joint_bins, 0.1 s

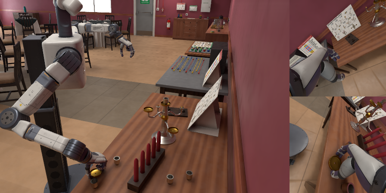R joints -50 19 45 111 81 -71 -80, 169 -442 15, 0 0 -100, 77 64 0, 58, tips 15 10 125, 23 86 126, 6 80 126, -10 40 66, -21 39 59. L joints 39 104 -32 120 106 -54 -4, 429 400 373, 0 0 -100, -91 42 0, 55, tips 15 -12 125, 24 -82 125, 6 -82 126, -10 -40 66, -21 -39 59. Torso joints 720. Base. Camera 223 -1291 769, 19 90 -40, 98 -20 2

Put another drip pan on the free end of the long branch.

128 128 128 128 128 128 128 130 128 129 128 128 127 128 128 125 128 128 128 128 128 128 128 128 128 128 128 128 128 128 147 128 128 128 128 128 128 128 128 128 128 128 128 128 128 128 128 128 128 128
